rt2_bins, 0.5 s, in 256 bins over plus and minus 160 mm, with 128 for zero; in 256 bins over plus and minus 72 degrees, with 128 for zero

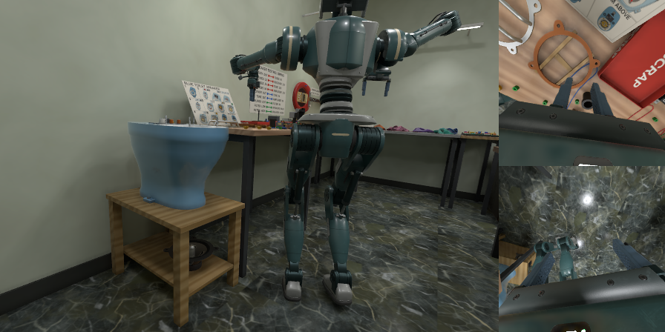R 348 -296 1025, 0 0 -100, 0 -100 0, 110. L 539 403 980, -1 0 -100, 98 -17 -1, 35. Base. Camera -1155 283 846, 98 7 -18, 8 -100 5

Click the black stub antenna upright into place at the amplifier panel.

0 128 128 128 128 128 128 0 128 128 128 128 128 128 173 156 102 109
